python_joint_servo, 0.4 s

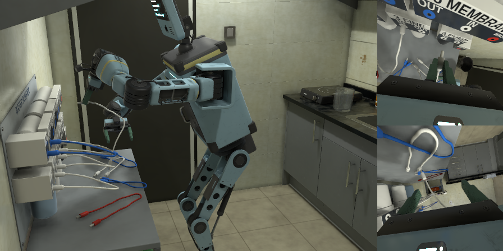R joints 65 39 -63 106 103 -48 121, 419 -13 896, -9 88 -46, -99 -11 -3, 100. L joints 113 24 -72 99 70 -93 73, 560 59 1114, 45 -13 -88, 0 -99 15, 14. Torso joints 447. Base. Camera 524 1756 1532, -23 -92 -31, -97 25 -1
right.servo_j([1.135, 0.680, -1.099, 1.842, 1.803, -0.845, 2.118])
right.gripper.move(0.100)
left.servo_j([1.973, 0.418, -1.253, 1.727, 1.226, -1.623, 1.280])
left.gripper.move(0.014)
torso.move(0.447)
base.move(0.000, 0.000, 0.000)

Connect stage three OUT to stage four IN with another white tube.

right.servo_j([1.139, 0.575, -1.057, 1.621, 1.896, -0.900, 1.992])
left.servo_j([1.911, 0.440, -1.278, 1.795, 1.176, -1.596, 1.320])
left.gripper.move(0.000)
